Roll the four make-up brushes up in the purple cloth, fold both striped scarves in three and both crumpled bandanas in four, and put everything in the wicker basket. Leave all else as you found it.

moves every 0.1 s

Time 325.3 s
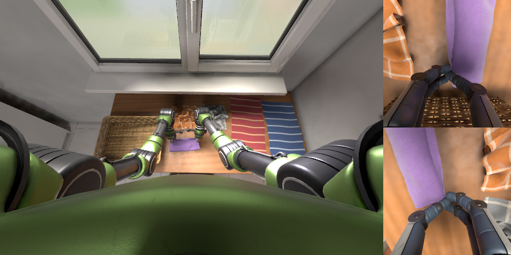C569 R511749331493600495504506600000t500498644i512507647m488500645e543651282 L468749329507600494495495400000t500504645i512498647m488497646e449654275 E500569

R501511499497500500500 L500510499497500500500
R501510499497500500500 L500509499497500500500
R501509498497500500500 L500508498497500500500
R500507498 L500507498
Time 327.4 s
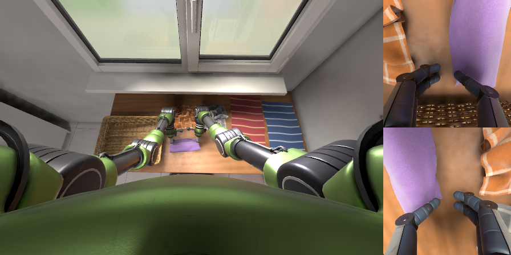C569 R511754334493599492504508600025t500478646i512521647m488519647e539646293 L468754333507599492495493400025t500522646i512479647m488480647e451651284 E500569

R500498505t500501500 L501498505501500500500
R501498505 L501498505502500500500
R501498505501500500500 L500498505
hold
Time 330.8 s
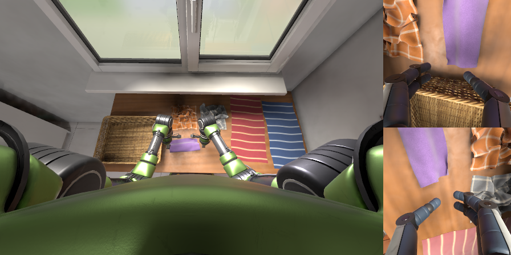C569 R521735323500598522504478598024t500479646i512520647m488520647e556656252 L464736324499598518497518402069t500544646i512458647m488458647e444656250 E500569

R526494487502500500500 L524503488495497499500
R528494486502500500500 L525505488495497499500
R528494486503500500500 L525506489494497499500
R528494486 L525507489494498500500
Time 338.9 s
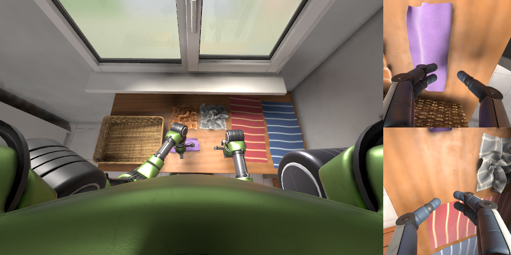C568 R553729308501595530501470595024t500479646i512520647m488520647e556652224 L483742307499600504505504400038t500528646i512473646m488473647e443656251 E500569

L500500502t500501500i500498500m500498500
L500500505t500503500i500497500m500497500
L499501510499499500500m500497500
L499501513499499499500
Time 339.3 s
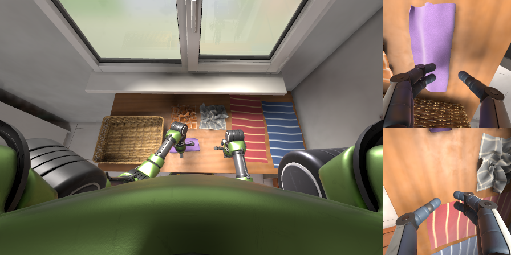C568 R552729307501595530501470595024t500479646i512520647m488520647e556652223 L483742308499600503505503400042t500530646i512471646m488471647e444656253 E500569

L499503515498499499500
L499504516
L500506516498499500500
L500507514
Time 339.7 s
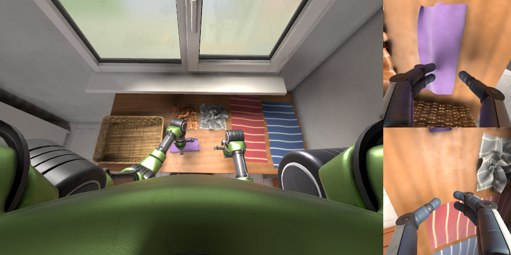C569 R552729307501595530501470595024t500479646i512520647m488520647e556652223 L483744314500600501506501400044t500531646i512470646m488470647e447656258 E500569

L500506511499499500500
L500505507
L500503505
hold
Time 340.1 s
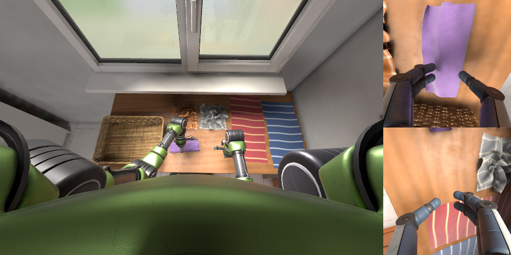C569 R552729307501595530501470595024t500479646i512520647m488520647e556652223 L483746317500600500507500400044t500531646i512470646m488470647e449656262 E500569

hold
hold
L500500499t500504500i500496500m500496500
Lt500512500i500487500m500487500
L499501498t500515500i500484500m500484500
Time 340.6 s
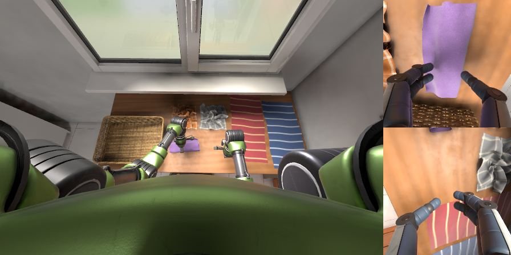C569 R552729307501595530501470595024t500479646i512520647m488520647e556652223 L483746317500600500507500400058t500538646i512463647m488463647e449656263 E500569

L499502497i500488500m500488500
L499502497
L499502498
L499502498500501500500
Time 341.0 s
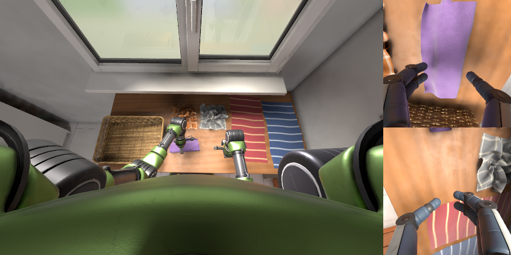C569 R552729307501595530501470595024t500479646i512520647m488520647e556652223 L483747317500600500507500400075t500546646i512455647m488455647e449656262 E500569

hold
hold
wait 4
L499501499
L499503499
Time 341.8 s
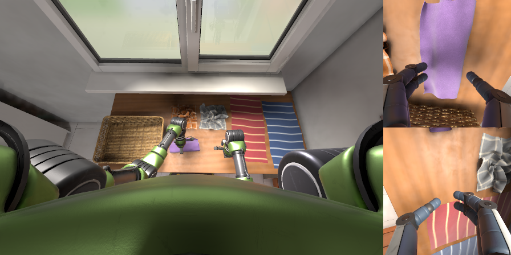C569 R552729307501595530501470595024t500479646i512520647m488520647e556652223 L483747316500600500506500400075t500546646i512454647m488454647e449656263 E500569

L500507499
L500509499
L500511499
L500512499
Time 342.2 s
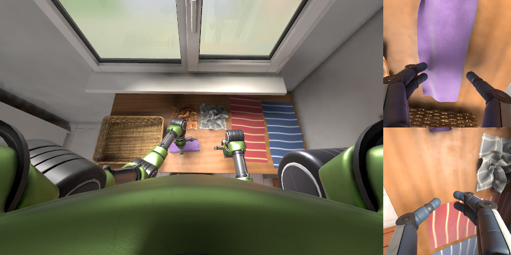C569 R552729307501595530501470595024t500479646i512520647m488520647e556652223 L483750316500600500506500400075t500546646i512454647m488454647e449656264 E500569

L500512499
L500511499
L499509498
L500507499
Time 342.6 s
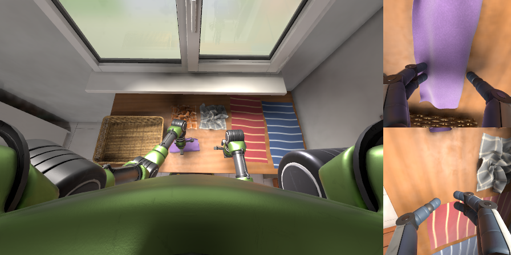C569 R552729307501595530501470595024t500479646i512520647m488520647e556652223 L483754316500600500506500400075t500546646i512454647m488454647e450655266 E500569

hold
hold
hold
hold
Lt500495500i500505500m500505500
